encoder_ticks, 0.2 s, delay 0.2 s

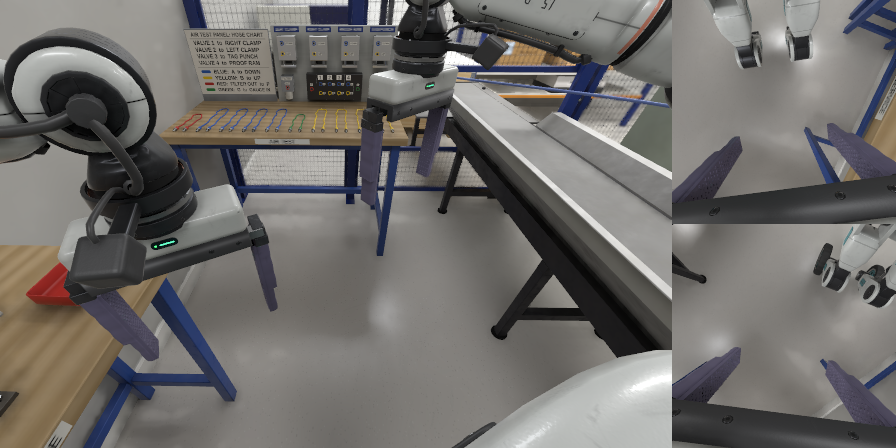R joints 123 54 -104 94 -70 102 -153, 455 -312 197, 0 0 -100, -21 98 0, 128. L joints 110 17 -92 103 -70 89 -94, 373 13 134, 0 0 -100, 0 100 0, 128. Torso joints 280. Base. Head -27 40. Camera 146 -38 438, 68 -35 -64, -45 -89 0
3450,2668,863,3115,1252,3207,307,128,3303,2238,1004,3224,1248,3066,983,128,280,0,0,2048,1742,2504

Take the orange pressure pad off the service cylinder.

3452,2670,864,3119,1253,3209,309,128,3304,2239,1005,3228,1249,3066,985,128,280,85,0,2046,1742,2504
